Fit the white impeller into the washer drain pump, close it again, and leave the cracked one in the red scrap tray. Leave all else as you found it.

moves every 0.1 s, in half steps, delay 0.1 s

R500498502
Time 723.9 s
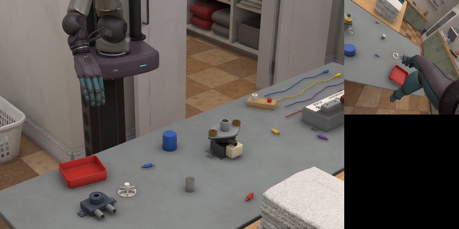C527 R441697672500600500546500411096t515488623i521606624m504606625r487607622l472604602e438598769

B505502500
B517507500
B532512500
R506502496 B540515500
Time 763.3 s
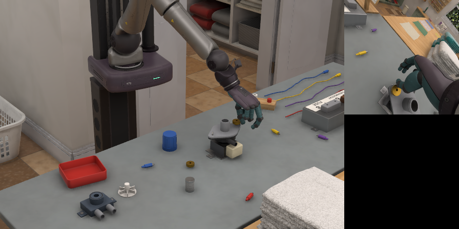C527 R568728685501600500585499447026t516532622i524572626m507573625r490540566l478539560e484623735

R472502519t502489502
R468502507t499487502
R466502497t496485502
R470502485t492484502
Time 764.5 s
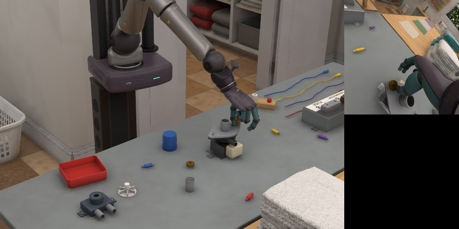C527 R566728682500600500585500447042t506516624i524572626m507573625r490540566l478539560e482623733

R515496526t509508500
R509498536t511506500
R501500546t512501501
R485500546t512495502
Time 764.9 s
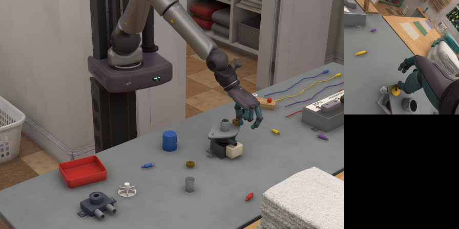C527 R569728686501600500585499447026t512531622i524572626m507573625r490540566l478539560e484622736

R467502539t509490502
R452500517t504490502
R450500493t498495501
R460498485t495498500
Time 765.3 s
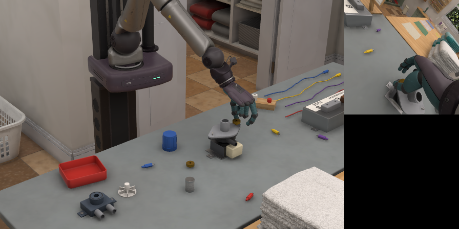C527 R563728690501600500585499447037t520520625i524572626m507573625r490540566l478539560e481619738

R474498491t495501500
hold
hold
hold
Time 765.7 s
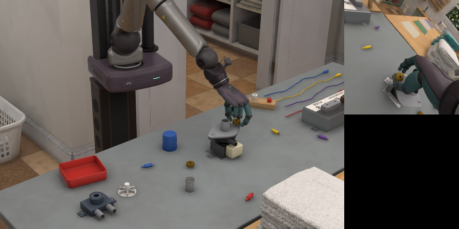C527 R560728689501600500585499447036t515521625i524572626m507573625r490540566l478539560e478619737

R496498500500502500500t500502500i499498500m500499500
R496498500500516500500t500505499i499497500
R496498502500534502500t501513497i499493499m500495499r500500498l500500498
R500498504500552502500t500501500i500499500m500498500r500499500l501500500
R500498504500564500500e605488607
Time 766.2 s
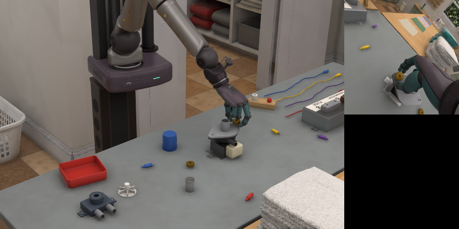C527 R559728689500600501578500437025t515528623i523568625m507570625r490540565l478539559e486617745

R500494500500564498500t500494501r500500501l500500501
R498492498498558500500t500502500i500497500m500497500
R498494498498540500500t500505500i500495500m500495500
Ri500495500
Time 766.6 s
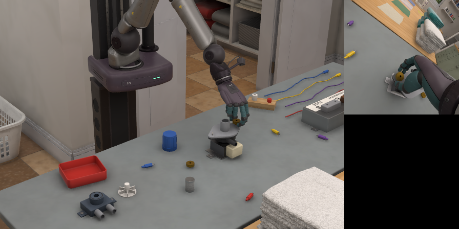C527 R559728689500600501551501414028t515525624i523568626m507568625r490540566l478539560e501617761

Rt499500500i500495500m500495500
R496498500i500499500m500495501
R496498500500488500500t500500499m500495500
R496498502500472500500t501506499i500497499m500499499
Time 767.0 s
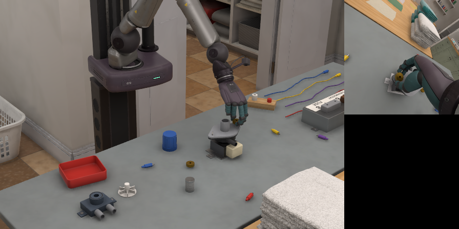C527 R560728688501600500546500411023t514525625i524565626m507563626r490540566l478539560e502617762

R496498502500452500500t502516496i499491498m499495497r500500498l501500498
R496498502500438500500t502522494i498488497m499492496r500500497e407498402
R498498502500432500500i498488496m499491496l501500497
R498498500500426500500t501522493i498486495m500490495r500500497e387524381
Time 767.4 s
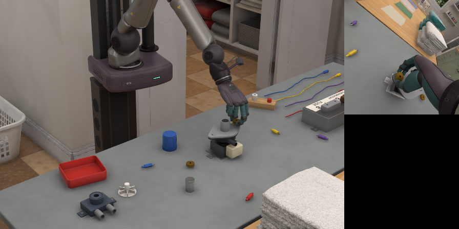C527 R559728689500600500569500427020t516529624i524564626m506563625r490540564l479539558e488616748

R498498502500418498500t501524492i498485495m500488495r500500497l501500497e379544369
R498498502500408498500t502527490i498484495m500488495r500500497
R498496500502398498500r500500497l500500498
R496496500502388498500i497485495r500500497l500500498
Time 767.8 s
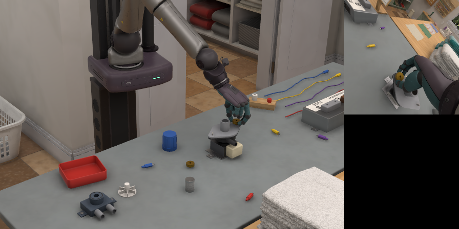C527 R560728689499600500592501461019t514529624i524563625m506563625r490540561l479539555e473621732

R496496500502380496500l500500498
R496496500502378496500
R496496500500378498500r500501498l500501498
R498498500500378498500
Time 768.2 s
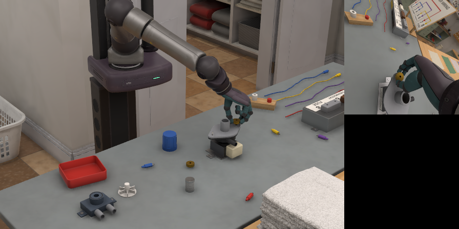C527 R560728689500600500593500537019t514529624i524563626m506563625r491540558l479539553e461647709

R498500500500376500500
R498500500500376500500r499502499l500501499
R498500502500376502500
R496500502500378502500
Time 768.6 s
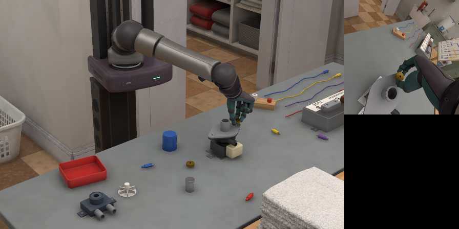C527 R560727688501600500545500589019t514529624i524563626m506563625r490541556l478541551e477661705

R496500502500396502500
R496498502500422502500
R496494502498452502500
R496490502
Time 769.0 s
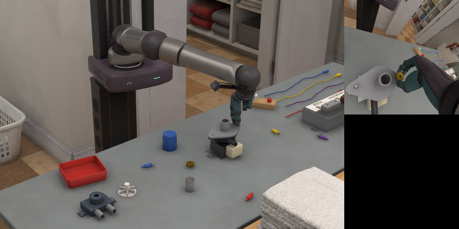C527 R560728689501600501492499600019t514529624i524563626m506563625r490542556l478541551e491667707

R496488500
hold
hold
hold
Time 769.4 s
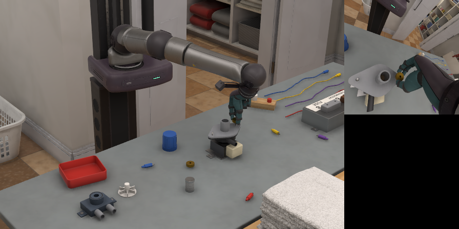C527 R559726689500600500482500598019t514529624i524563626m506563625r490542556l478541551e494667709

R498486502500504500500
R502474506500508500500
R517466520500518500500
R533470537500528500500
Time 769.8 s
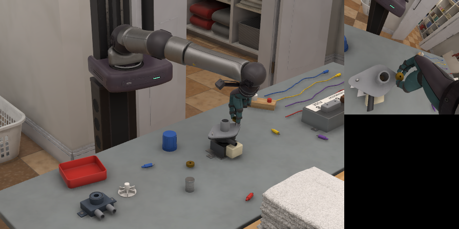C527 R560725689500600500484500599019t514529624i524563626m506563625r490542556l478541551e494666709

R549480555500538500500
R560492562500542498500
R558510561500544498500
R551528553502546498500t504526490i497484494m500487494r500501500l500501500
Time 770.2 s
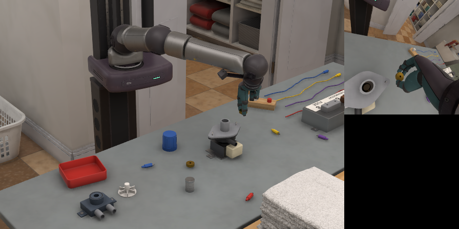C527 R569721697500600500507500600019t514529624i524563626m506563625r490542556l478541551e492662710

R539546541502546498500
R529562531502546498500
R519574522500546500500e472518483
R512584516500544500500
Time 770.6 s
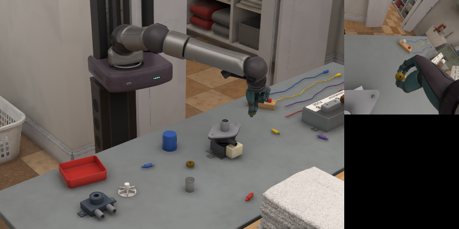C527 R575728704500600500530500595019t515529624i523563626m506563625r490543556l478542551e490661709

R506586510500542498500
R502582506500536498500
R498566502500526498500
R498548502
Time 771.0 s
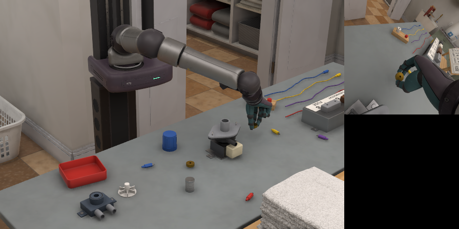C527 R577744706500600500554500584019t515529624i523563626m506563625r490543556l478542551e485666706

R498528500
hold
hold
hold
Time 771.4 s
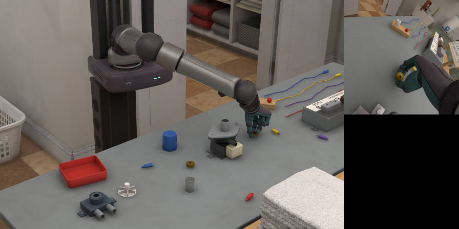C527 R578749706500600500558500582019t515529624i523563626m506563625r490543556l478542551e485668705

R496498502t502520494i498488496m500491497
R498496502t501507498i499496499m500497499
R498482502t500499500i500501500m500501500
R498464500500504500500t500497500i500503500m500503500
R496436500500514500500t500496500i500505500m500505500
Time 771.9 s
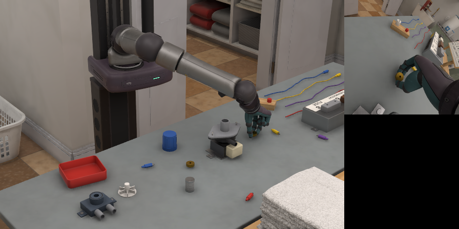C527 R578748706500600500558500582022t515527624i523565626m506564625r490543556l478542551e485666705

R492414496500526500500t500489500i500513499m500513500r500498503l501498502
R486398492500534500500t501491500i500511500m500511500r500498506l500499503
R480394487500540500500i500507500m500507500r500500505l500499504
R471400479500542500500t500499500i500501500r500500503l500499503
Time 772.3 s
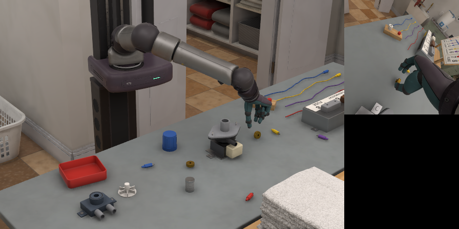C527 R577734705500600500569500572044t515518624i523576626m506576625r490541560l478541553e478654708

R461410469500544500500r500500502l501498504
R449426457500544500500r500500502
R437444448500544500500r500500502l501499503
R424466434500544500500r500500502
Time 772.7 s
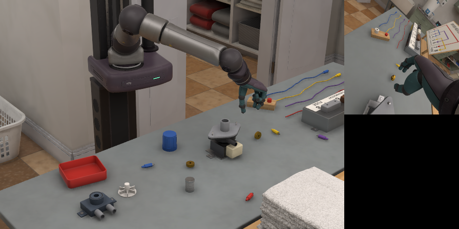C527 R571720700500600500584500555044t515517624i523576625m506576625r490541563l479539557e470644711

R414482424500542500500
R412494422500540500500r500499501l500500501
R416500428500536500500r500499501e436490508
R433504444500530500500e452494505
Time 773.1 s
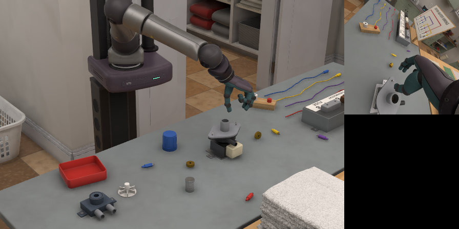C527 R556716686500600500596500529044t515517624i523576625m506576625r490541565l479539559e455637715

R453506459500522500500r500500501
R473506479500512500500
R488504492500506500500
hold
